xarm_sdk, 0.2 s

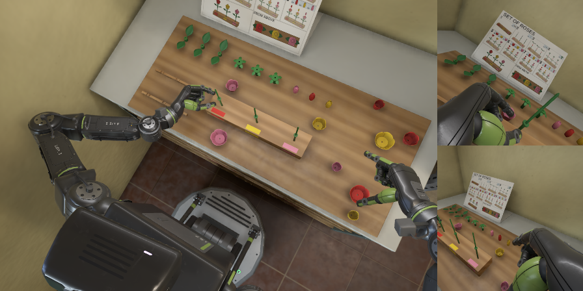R 419 -317 278, -9 53 -85, 95 30 8, 72, tips 15 -12 123, 16 105 124, 6 44 74, -10 40 66, -22 39 60. L 472 165 109, 50 -78 -38, -84 -54 1, 12, tips 15 -28 125, 15 -66 126, 7 -44 74, -10 -40 66, -22 -39 59. Base. Camera 231 -142 1017, 12 22 -97, 49 -86 -14
right.set_servo_cartesian([418.8, -317.4, 277.8, 174.5, -31.9, 110.2])
right.set_gripper_position(636)
right.move_thumb(15.1, -12.3, 123.0)
right.move_index(15.6, 105.5, 123.8)
right.move_middle(5.9, 43.6, 74.3)
right.move_ring(-10.2, 40.5, 65.9)
right.move_little(-21.6, 39.1, 59.8)
left.set_servo_cartesian([472.1, 164.9, 109.5, 178.3, -67.6, -55.5])
left.set_gripper_position(103)
left.move_thumb(14.7, -28.0, 124.9)
left.move_index(15.0, -65.8, 125.8)
left.move_middle(6.5, -43.7, 74.2)
left.move_ring(-9.9, -40.4, 66.1)
left.move_little(-21.6, -38.9, 59.3)
base.move(0.0, 0.0, 0.0)

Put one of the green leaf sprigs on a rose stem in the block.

right.set_servo_cartesian([418.5, -317.3, 277.7, 174.5, -31.9, 110.2])
right.set_gripper_position(635)
right.move_thumb(14.9, -12.0, 123.1)
right.move_index(15.8, 105.6, 124.2)
right.move_middle(5.9, 43.6, 74.2)
right.move_ring(-10.2, 39.8, 66.0)
right.move_little(-20.8, 38.7, 59.4)
left.set_servo_cartesian([483.7, 182.0, 112.5, 175.0, -62.3, -49.5])
left.set_gripper_position(130)
left.move_thumb(14.7, -25.9, 124.9)
left.move_index(14.5, -68.2, 125.8)
left.move_middle(6.5, -43.6, 74.2)
left.move_ring(-10.0, -40.6, 65.6)
left.move_little(-21.4, -38.9, 59.4)
base.move(-0.1, 0.2, 0.0)
